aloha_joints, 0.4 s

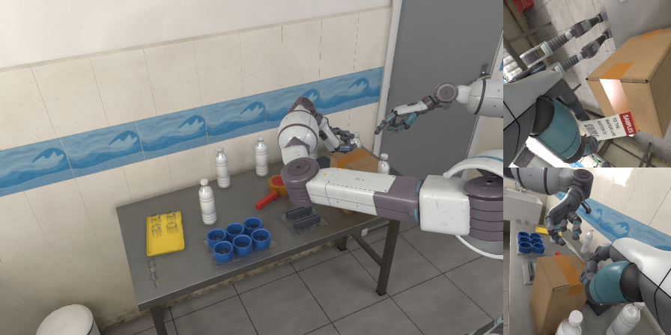R joints 77 68 -67 109 104 -42 -11, 651 -221 1116, 0 36 -93, 70 67 26, 0, tips 44 96 117, 40 136 150, 8 50 80. L joints 86 27 -72 69 129 -97 160, 705 -30 1132, -15 -95 -27, 77 -29 57, 8, tips 22 -38 153, 23 -79 154, 9 -54 93. Torso joints 546. Base. Camera -314 980 1942, 74 -39 -55, -50 -86 -5
[1.508, 0.472, -1.264, 1.209, 2.258, -1.692, 2.794, 0.07, 0.022, -0.038, 0.153, 0.023, -0.079, 0.154, 0.009, -0.054, 0.093, 1.336, 1.181, -1.178, 1.899, 1.816, -0.736, -0.198, 0.00, 0.044, 0.096, 0.117, 0.040, 0.136, 0.150, 0.008, 0.050, 0.080, 0.546, 0.000, 0.000, 0.000]

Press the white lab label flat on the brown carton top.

[1.467, 0.429, -1.276, 1.135, 2.286, -1.715, 2.821, 0.07, 0.022, -0.038, 0.153, 0.022, -0.078, 0.155, 0.009, -0.054, 0.093, 1.321, 1.038, -1.208, 1.803, 1.716, -0.703, -0.154, 0.00, 0.044, 0.096, 0.117, 0.040, 0.136, 0.150, 0.008, 0.049, 0.081, 0.546, 0.000, 0.000, 0.000]
